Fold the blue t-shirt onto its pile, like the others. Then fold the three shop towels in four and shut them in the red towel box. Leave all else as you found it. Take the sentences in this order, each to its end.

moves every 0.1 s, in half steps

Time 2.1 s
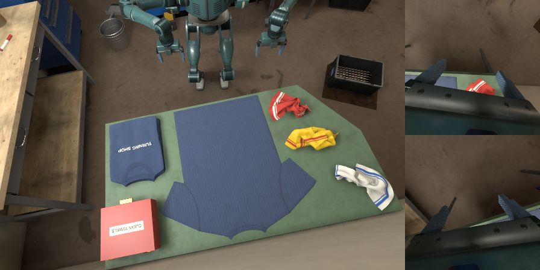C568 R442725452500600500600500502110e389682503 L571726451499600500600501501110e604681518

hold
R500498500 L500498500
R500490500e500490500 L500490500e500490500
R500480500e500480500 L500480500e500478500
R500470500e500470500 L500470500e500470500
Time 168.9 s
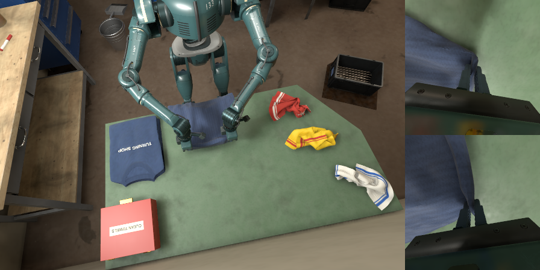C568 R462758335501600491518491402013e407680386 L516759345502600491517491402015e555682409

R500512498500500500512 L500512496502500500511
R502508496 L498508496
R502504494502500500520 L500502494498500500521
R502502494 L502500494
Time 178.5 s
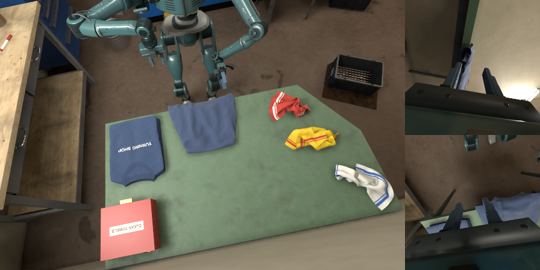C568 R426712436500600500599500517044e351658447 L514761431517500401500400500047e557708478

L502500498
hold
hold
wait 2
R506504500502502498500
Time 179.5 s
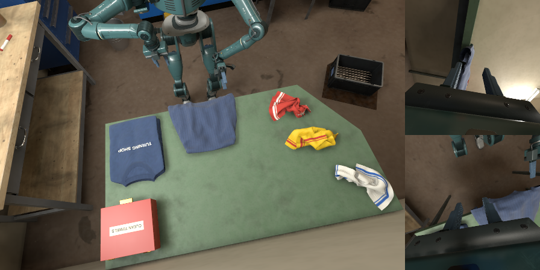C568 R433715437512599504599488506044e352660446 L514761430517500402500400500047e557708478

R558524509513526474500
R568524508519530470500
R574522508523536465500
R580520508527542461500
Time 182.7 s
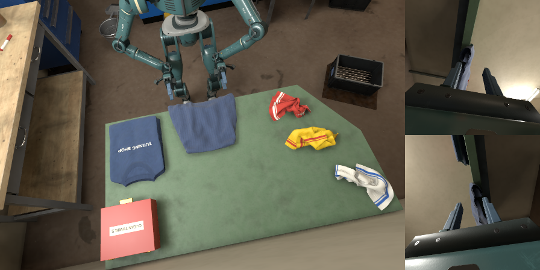C568 R432761416517500401500600500044e359728493 L514761430517500402500400500047e557708478

R500500500
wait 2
R500502498500500498500 L502502498
R498504494 L504506496e504504508
R496506488 L510510490e506508514
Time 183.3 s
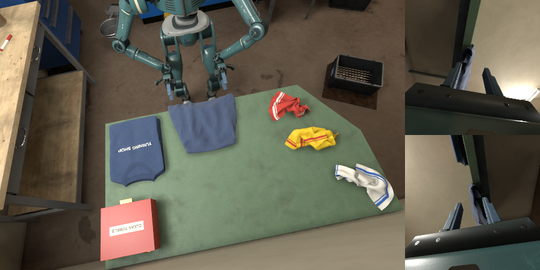C568 R432762416517500401500600500044e359728493 L514762430517500401500400500047e558709479

R496508482 L514514486e508506514
R496510480 L514514484e506506512
R496510480 L514514482e504506510
R498508480 L512510482e504506510
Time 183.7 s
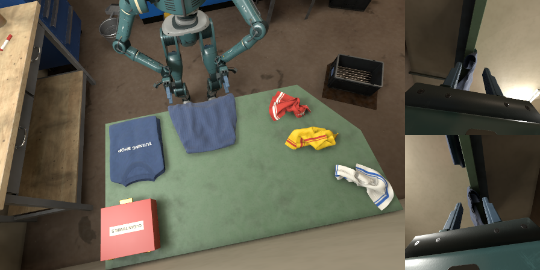C568 R431764412517500401500600500044e360728491 L517765426517500402500400500047e559710481

R500506478 L510508482e502506508
R500504478 L508506480e502504506
R502502478 L504502478e502504506
R504502478 L504500478e502504506
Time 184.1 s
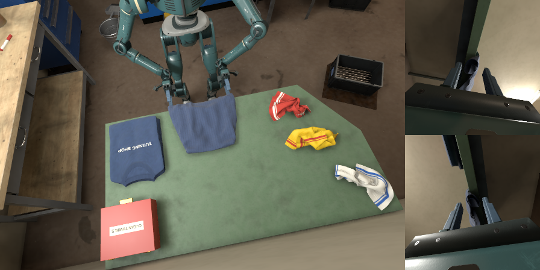C568 R431765407517500401500600500044e362729489 L519766422517500402500400500047e560711483

R503500476 L505500476e502502504
R503500476 L505500476
R505500476502500500500 L503500476
R504500480 L504500480
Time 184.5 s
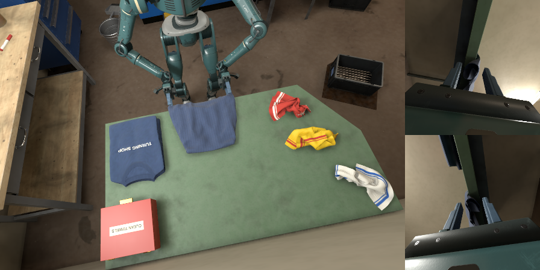C568 R432765402517500401500600500044e363729486 L520766417517500402500400500047e560711483

R502500484 L502500484
R502500490 L502500490
hold
hold
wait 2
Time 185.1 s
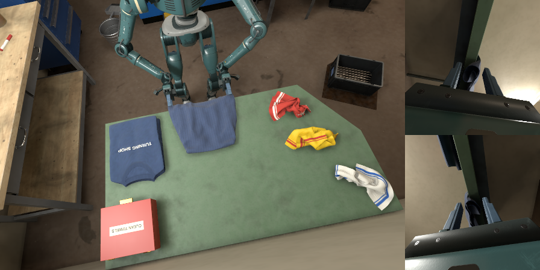C568 R433765399517500401500600500044e364729485 L520766414517500402500400500047e559711482

R500500496500500500495 L502498498500500500492
R502498492500500500486 L504496496498500500483
R502496492 L502496496
R500494494500500500490 L502496498500500500490
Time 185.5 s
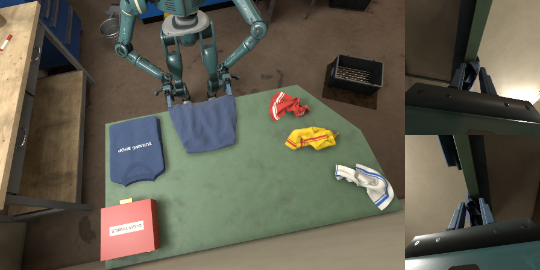C568 R433764398517500402500600500030e365729484 L521766414517500402500400500030e560710482

R500494498 L500494498502500500490
R500496500500500500490 L500496500500500500490
R500496500500500500490 L500496500500500500490
R500496500500500500497 L500496500500500500497
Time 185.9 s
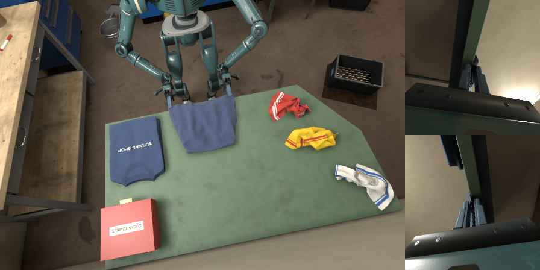C568 R433763398517500402500600500011e364729484 L521765414517500402500400500010e560710482

hold
hold
R500500500500500500495 L500500500500500500495
hold
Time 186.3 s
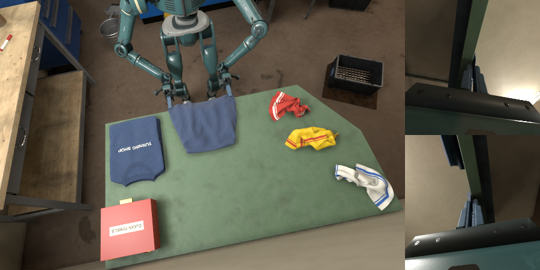C568 R433763398517500402500600500004e364729484 L521764413517500402500400500004e560709482

R500500500
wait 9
R498502500
hold
hold
hold
hold
hold
hold
hold
R502494500 L500494502
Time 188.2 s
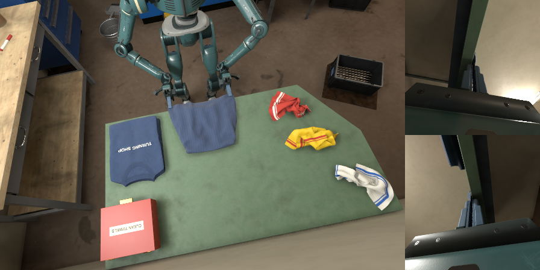C568 R433763398517500402500600500004e364729484 L521764413517500402500400500004e560709482

R502486502 L498486502
R506478504 L494476500
R510474504 L490472500
R512474504 L488474500
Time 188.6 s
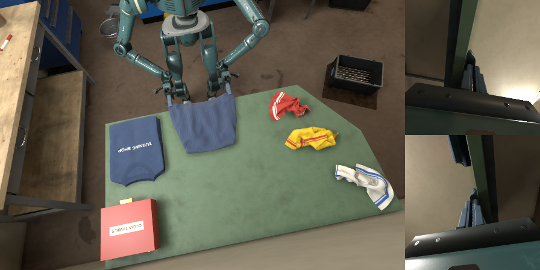C568 R434759398517501402500600501004e363728485 L519760414517500402500400500004e562708482

R514478504 L484480500
R520482504 L480484498
R524484505 L474486497
R528488505 L472488495e484500484
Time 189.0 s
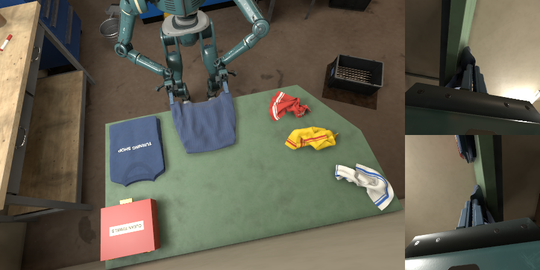C568 R438754400517501402500600501004e364729485 L515756413517500402500400500004e561707481

R528492505 L468492495
R528498505 L470498495
R526502505 L472504497
R526508503e522508492 L474508495
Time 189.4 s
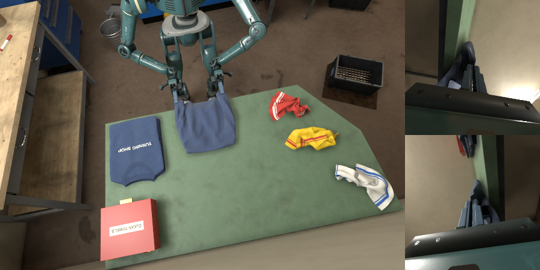C568 R443754401517500402500600501004e369732485 L509755412517500402500400500004e557709478

R526512503 L474512495
R520514504 L480512494
R514510502 L486508496
R508506500 L492506500
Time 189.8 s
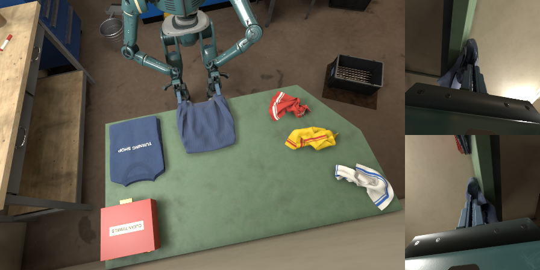C568 R449756401517500402500600500004e373733484 L504758411518500402500400500004e552711477

hold
L500500500
hold
R500500500500500500509 L500500500500500500509
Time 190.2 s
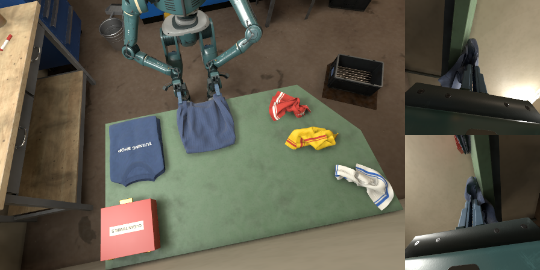C568 R449756401517500402500600500004e373733484 L504758411517500402500400500004e552712477

hold
R500502500500500500510 L500502500500500500510
R500504500500500500507 L500504500500500500507
R500504502500500500505 L500506500500500500505
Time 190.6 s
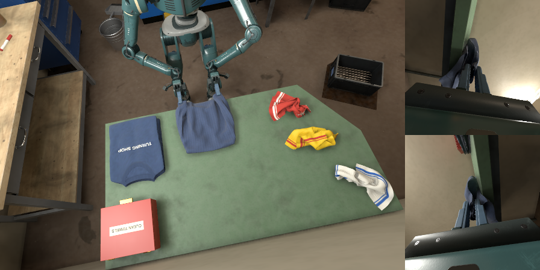C568 R449757401517500402500600500011e373733484 L504758411517500402500400500011e552712477

R498504504 L500504504
R498504510500500500512 L498502510500500500510
R497502524 L495502524
R495502538500500500506 L493502536500500500505e500504506
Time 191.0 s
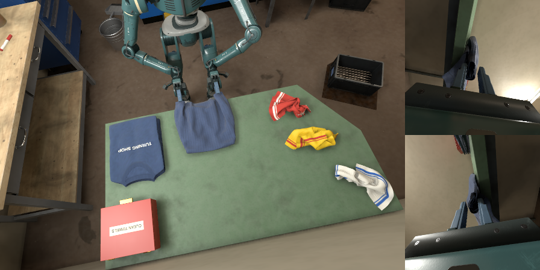C568 R448758405518500402500600501028e373733485 L503759415517500402500400500029e552713478

R495502540 L493502540e500504506
R497502534500500500516 L491502532500500500516
R498504522 L492504520
R500506510498500500523 L496506510500500500523
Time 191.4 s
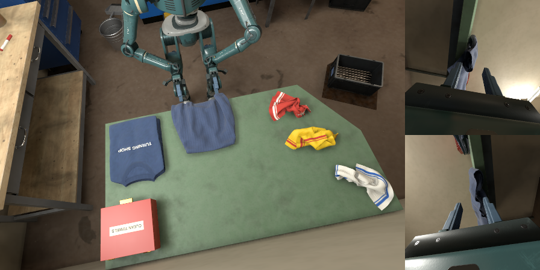C568 R448758411517500402500600501046e371733489 L501760421517500402500400500046e552714480

R502510506 L496510504
R504512504500500500523 L496512502500500500523
R504514504 L498512502
R502516502500500500514 L498514502500500500514
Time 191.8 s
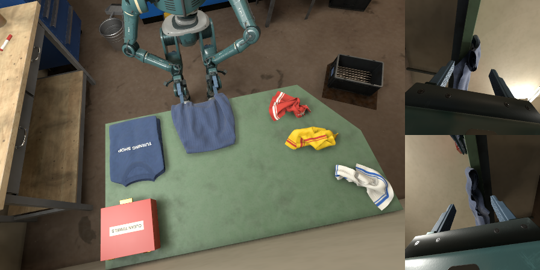C568 R448761412517500402500600500082e372734489 L501762422517500402500400500082e550716480

R502514502 L498512500
R502510500 L498508498
hold
hold
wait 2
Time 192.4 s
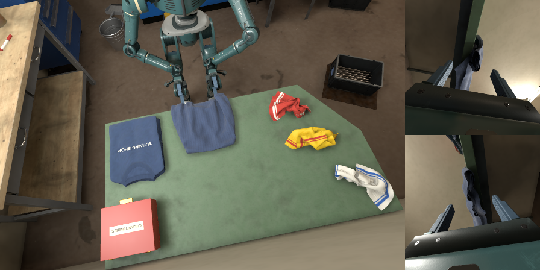C568 R449763412517500402500600500085e373735490 L500764422517500401500400500085e549717481

R490500496500500500494
R478502490500500500480
R466502485
R460502481500500500478
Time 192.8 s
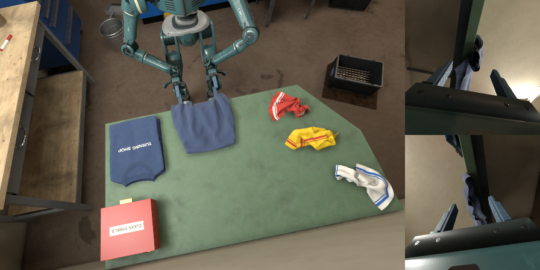C568 R444763410517500402500600500065e370733489 L500764422517500401500400500085e549717481

R463502477
R473502477500500500493
R485502476
R493502472
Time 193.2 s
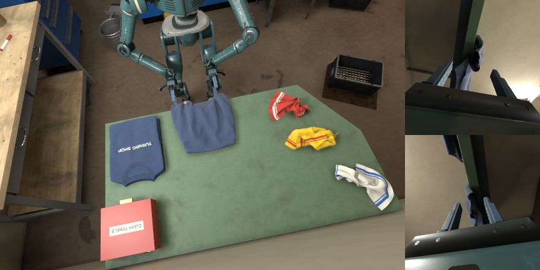C568 R439763406518500402500600500049e367731487 L500764422517500401500400500085e549717481

R499500470
R501500470502500500493
R502500480
R500500488
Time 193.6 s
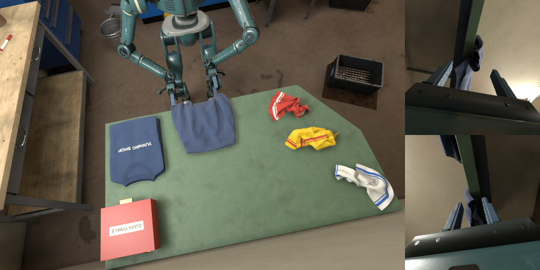C568 R438763399518500402500600500042e368731484 L500764422517500402500400500085e549717481

hold
hold
R500500500500500500489
hold
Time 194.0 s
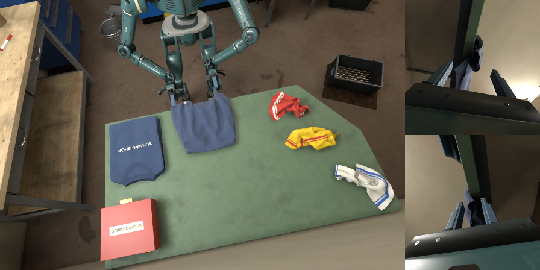C568 R438763399518500402500600500033e368731484 L500764422517500402500400500085e549717481

hold
hold
R500498500500500500489
hold
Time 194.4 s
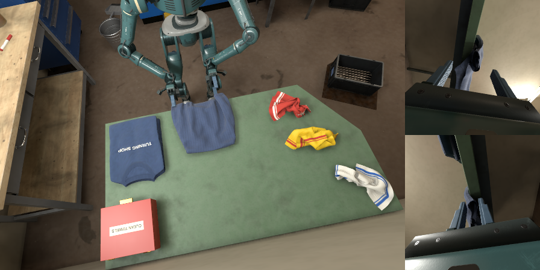C568 R438763399518500402500600500022e368731484 L500764422517500401500400500085e549717481

R500498500
R500498500500500500490
hold
R500500500500500500497
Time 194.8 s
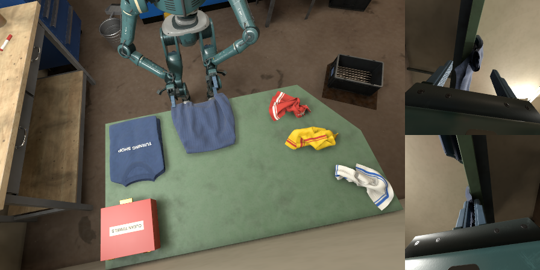C568 R438763399518500402500600500010e368731484 L500764422517500401500400500085e549717481

hold
R500500500500500500495
hold
R500502502
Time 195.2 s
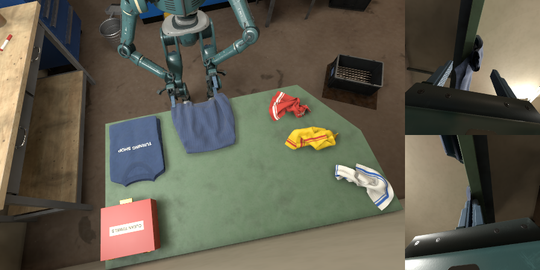C568 R438763399518500402500600500004e368731484 L500764422517500401500400500085e549717481

hold
hold
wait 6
R500494500
R502484500
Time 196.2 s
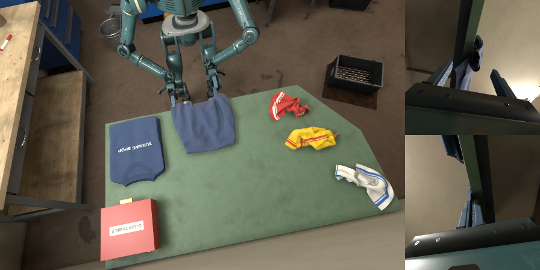C568 R438762399518501402500600501004e368731484 L500764422517500401500400500085e549717481

R504474500
R506468502e492496494
R508470504e494496494
R512474504e500500496 L500500500
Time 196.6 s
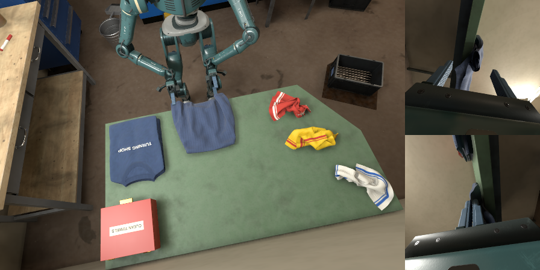C568 R440756400518501402500600501004e366730484 L500764422517500402500400500085e549717480

R518478506
R526482505
R532484507498502498500
R534488507
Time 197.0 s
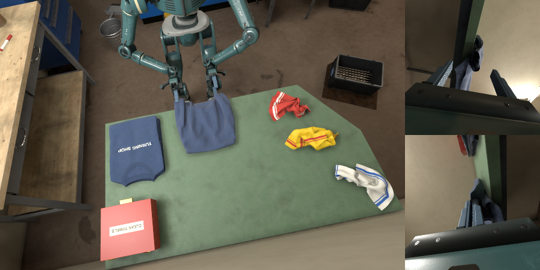C568 R446752401517500401501600500004e369731484 L500764422517500402500400500085e549717480

R534496507500500500500
R534500505
R534508505
R534514505
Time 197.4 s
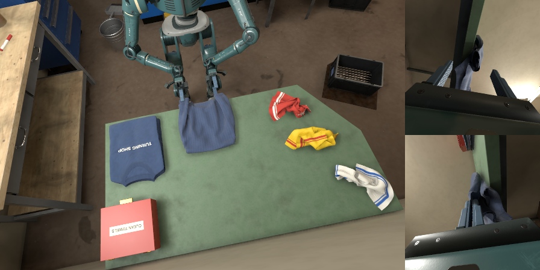C568 R453752402517500401501600500004e375734484 L500764422517500402500400500085e549717480

R528518505
R518520504
R508520502
R502516500
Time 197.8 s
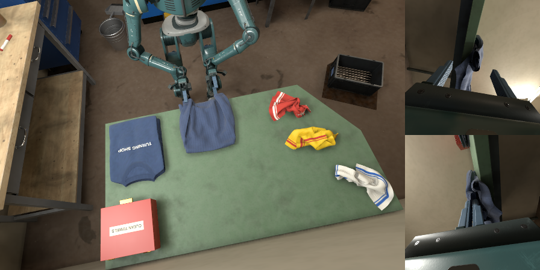C568 R457757403517500401501600500004e380736484 L500764422517500402500400500085e549717480

R500510500
hold
hold
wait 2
R498500500500500500509
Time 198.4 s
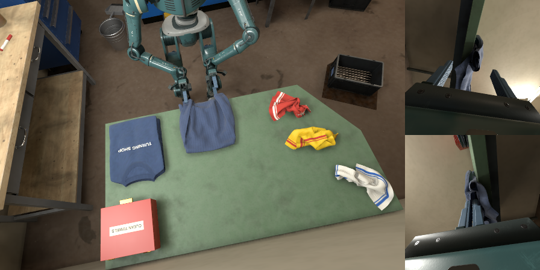C568 R457758403517500401501600500004e380736484 L500764422517500401500400500085e549717480

hold
R500500500500500500510
R500502500500500500505
hold
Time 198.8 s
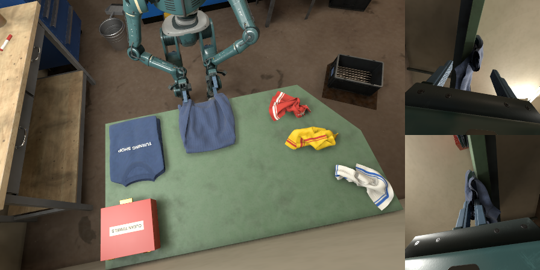C568 R457758403517500401501600500009e380736484 L500764422517500401500400500085e549717480

hold
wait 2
R500500502500500500507
R500500504
R496500516500500500508
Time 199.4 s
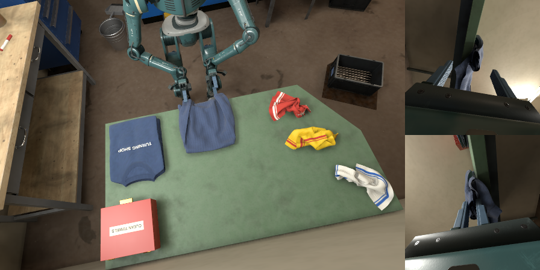C568 R457758403517500401501600500016e380736484 L500764422517500401500400500085e549717480

R493500532
R491500540500500500505
R491500536
R493500526500500500517
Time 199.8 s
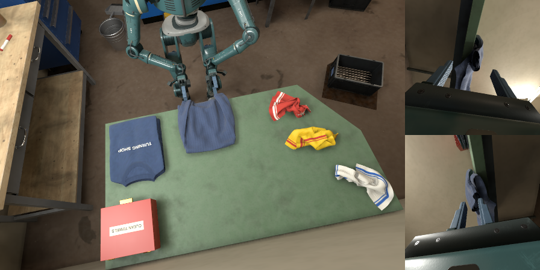C568 R455758410517500401501600500026e377736488 L500764422517500401500400500085e549717480

R492502514
R490506504500500500526e490494496
R488512500
R484514498500500500526
